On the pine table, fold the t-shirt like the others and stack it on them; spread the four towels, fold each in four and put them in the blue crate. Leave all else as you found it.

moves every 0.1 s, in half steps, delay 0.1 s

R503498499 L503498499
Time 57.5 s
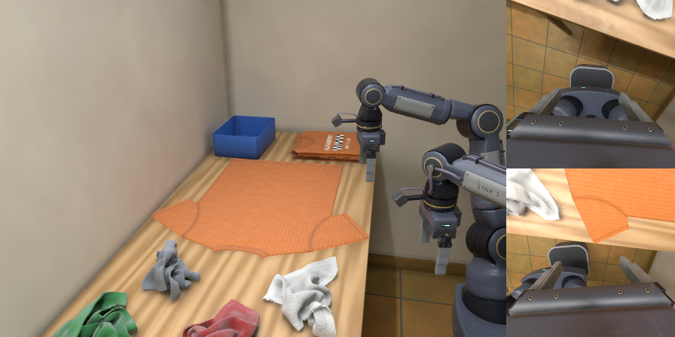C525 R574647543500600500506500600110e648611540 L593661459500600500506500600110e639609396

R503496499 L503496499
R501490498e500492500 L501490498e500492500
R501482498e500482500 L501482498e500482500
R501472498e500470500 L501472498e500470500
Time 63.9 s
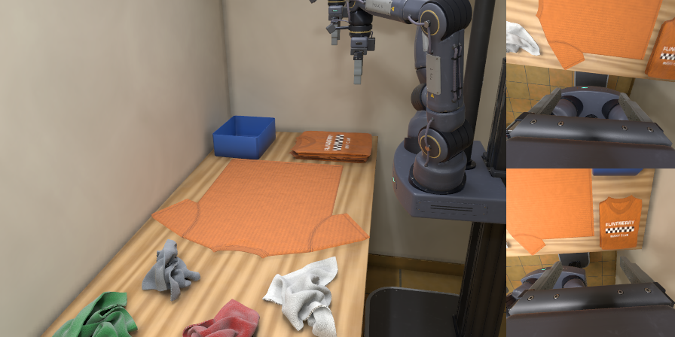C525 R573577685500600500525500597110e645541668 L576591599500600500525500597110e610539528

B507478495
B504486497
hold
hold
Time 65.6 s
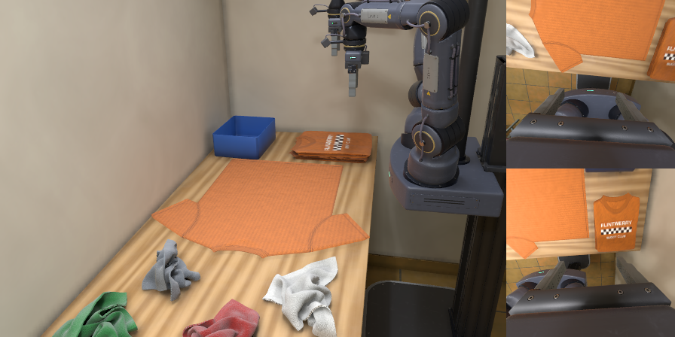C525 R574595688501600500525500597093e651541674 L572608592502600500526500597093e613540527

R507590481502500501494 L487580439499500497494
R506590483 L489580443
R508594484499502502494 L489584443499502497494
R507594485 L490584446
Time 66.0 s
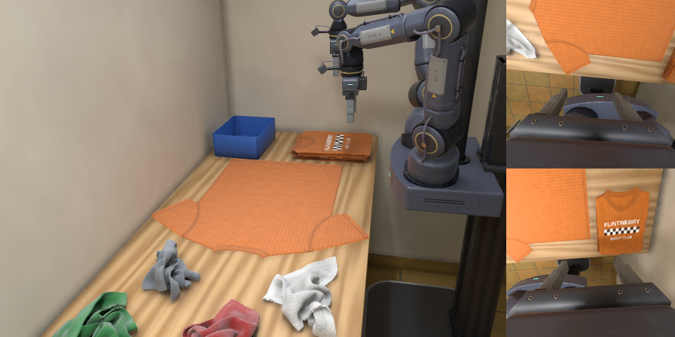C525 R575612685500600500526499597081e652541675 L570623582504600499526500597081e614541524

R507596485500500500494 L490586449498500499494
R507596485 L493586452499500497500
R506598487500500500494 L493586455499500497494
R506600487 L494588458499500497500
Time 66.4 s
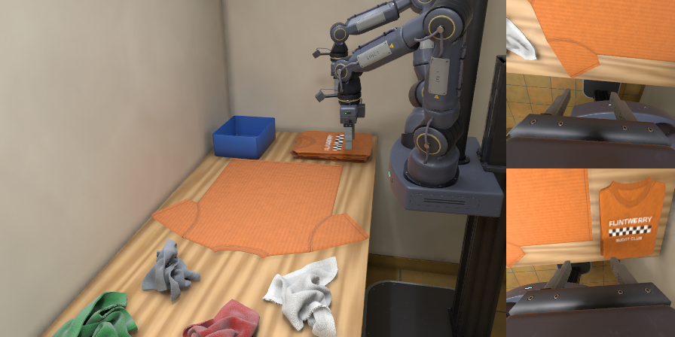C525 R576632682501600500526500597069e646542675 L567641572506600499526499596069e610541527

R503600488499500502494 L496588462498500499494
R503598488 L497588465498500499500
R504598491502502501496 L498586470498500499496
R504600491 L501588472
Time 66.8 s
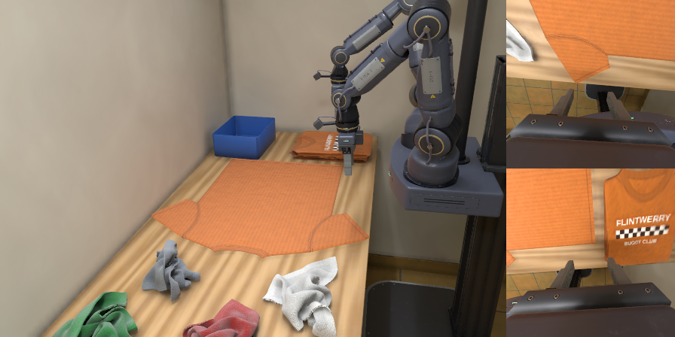C525 R577653680500600500526500597059e634544677 L566660564508600498526500596059e598542533

R504598491 L501586477500500500500
R504602491 L505588477
R501600491499500502497 L506586480500502500497
R502598494 L509586482
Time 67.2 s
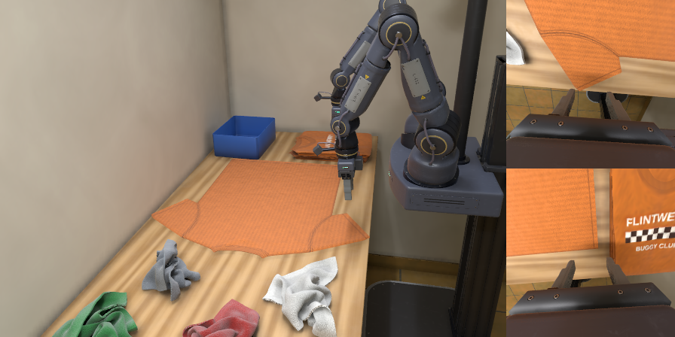C525 R577675678500600500527500596056e616551678 L566678559508600498526500596056e582548542

R502598494 L512586481500500500500
R502588494 L512576484
R500574496 L512562489
R502556497 L510548492
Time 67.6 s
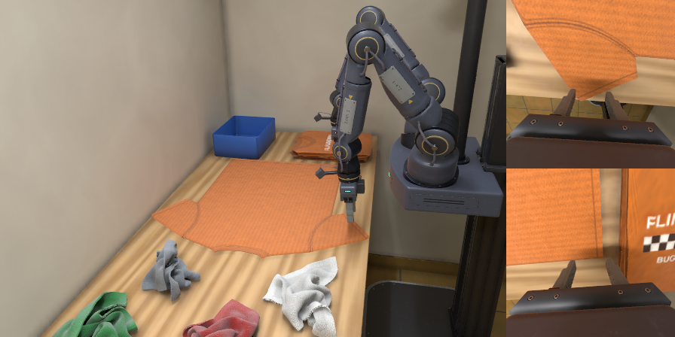C525 R577696677500600500527500596056e599562679 L568696556509600498527500596056e566560551

R501540498500498500497 L508536495500500500497
R501520498500500500497 L504518498500500500497
L503504499499500502497
hold
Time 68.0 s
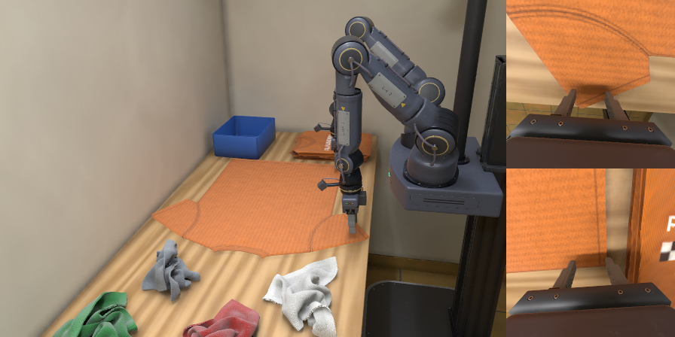C525 R577701677500600500527500596053e594566678 L569701555509600498527500596053e562565555

L502498501500500500500
hold
hold
hold
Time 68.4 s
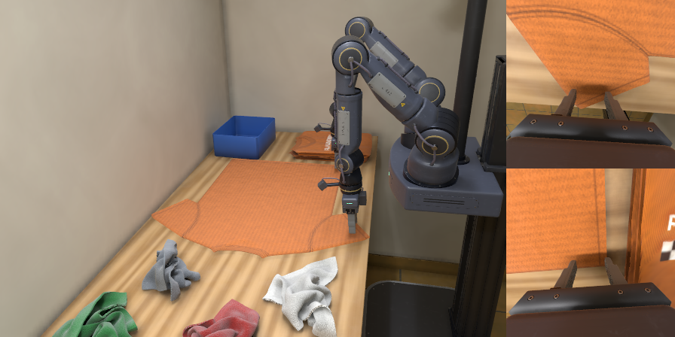C525 R577701677500600500527500596053e594566678 L569701555509600498527500596053e562565555

hold
hold
hold
R503498499 L504498498
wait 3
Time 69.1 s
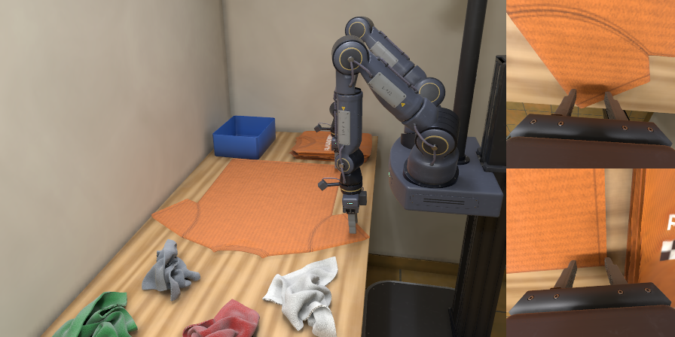C525 R577701677500600500527500596053e595566678 L569701555509600498527500596053e562564555

L503502499
R503502499 L503504499
R503506499 L501506498
R503510499 L501508498
R501510498 L501510498
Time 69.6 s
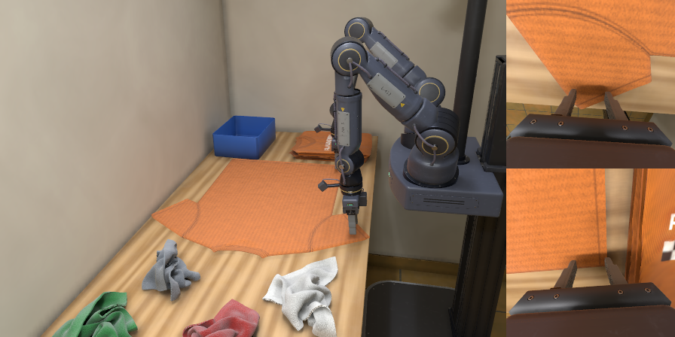C525 R577703676500600500527500596053e593567678 L570703555509600498527500596053e561566556

R501510498 L501512498
R503510499 L501512498
R503512499 L501512498
R503510499 L501510498
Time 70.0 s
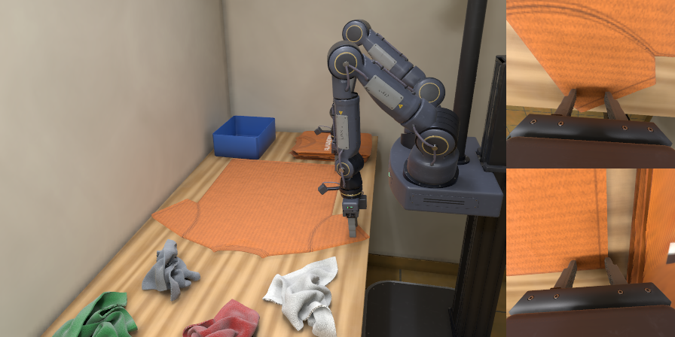C525 R577705676500600500527500596053e592569678 L570705555509600498527500596053e559569557

R500508500 L501508498
R500506500 L502506497
R501506498 L502508497
hold
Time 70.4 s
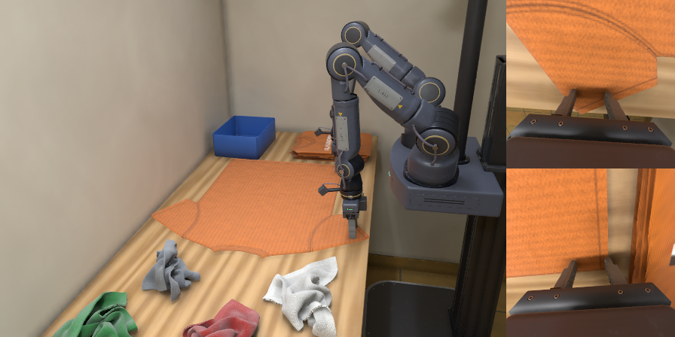C525 R577706676500600500527500596053e591570678 L570706555508600498527500596053e558569558

hold
R503504499500498500495 L501506498500500500496
R501502498500498500490 L501506498500500500490
hold
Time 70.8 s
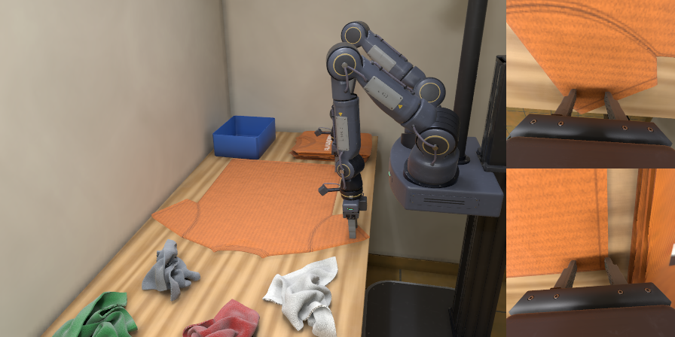C525 R577706676500600500526500596053e590570677 L569706555508600498527500596050e558569558

R500502496500500500490 L503504499500500500490
R502502494500500500495
R501502491500500500490 L503506499499500497493
R501502491
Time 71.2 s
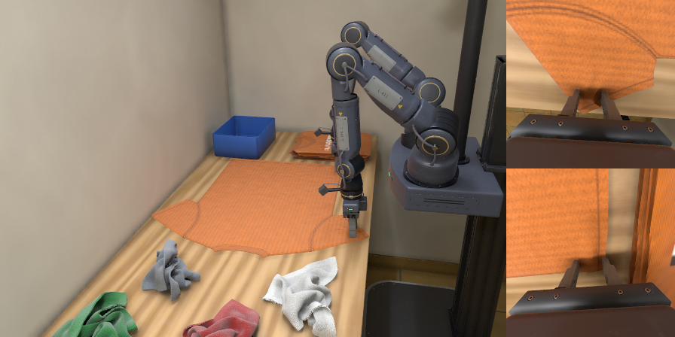C525 R577706676500600501527499596038e590570676 L569706555509600498527500596033e558569558

R500502493500500500490 L502504501500500500495
R502502494498500499495
R500502493498500499490 L503506502500500500495
R500502493
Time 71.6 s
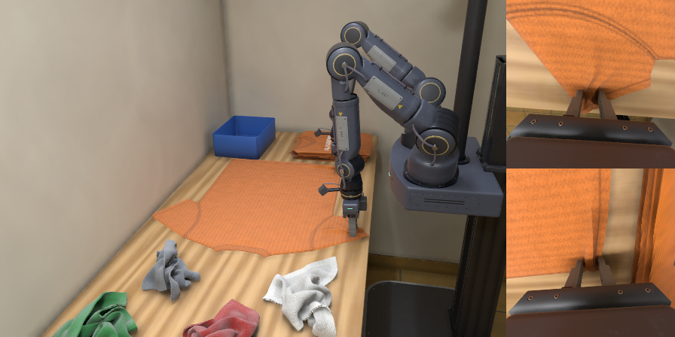C525 R577706675500600500527500596023e590570676 L570706555508600498527500596024e558569558

R500502493500500500496 L503504499500500500495
R500502493
R500502493499500502494 L503506499501500498494
R500504493
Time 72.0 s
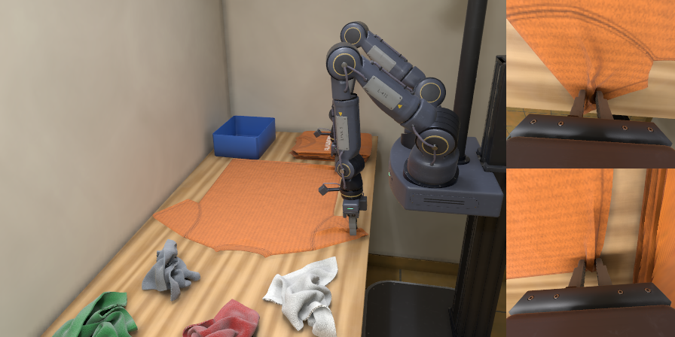C525 R576706674500600500527500596014e589570675 L570706555508600498527500596014e558569558

R500502493500500500495 L502504501500500500496
R501502491 L503506502
R502504494500500500495 L503506502498500499495
R502502494500500500495 L503504502500500500495
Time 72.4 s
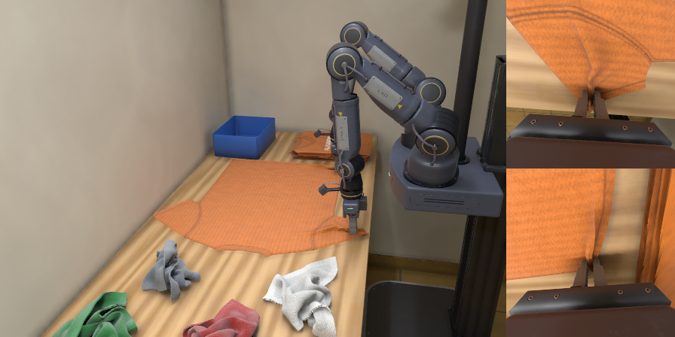C525 R576706672500600501527500596004e589570673 L570706555508600498527500596005e559569559

R500502493
R501504491
R501502491
R502502494498498499490 L502506501499500497490
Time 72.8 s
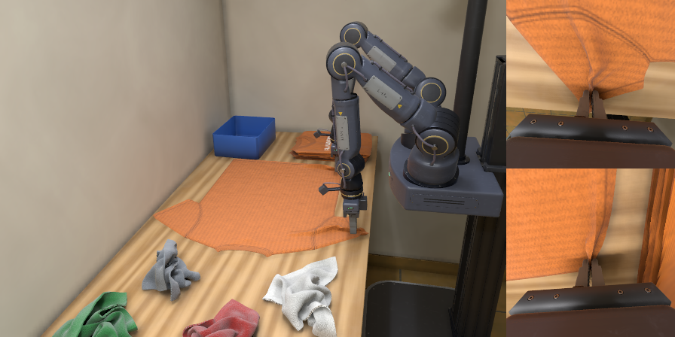C525 R576706671500600501527499596004e588570672 L570706555508600498527500596005e559569559

hold
R501502498500500500500
hold
hold
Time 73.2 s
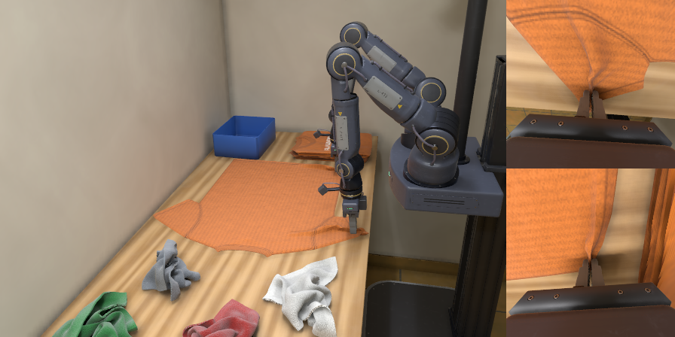C525 R576706671500600501527499596004e588570672 L570706555509600497527500596004e559569559

hold
R501496498 L502494501
R501490498498500499500 L500480500
R500482500498500496500 L497462501
R499474502 L493448500
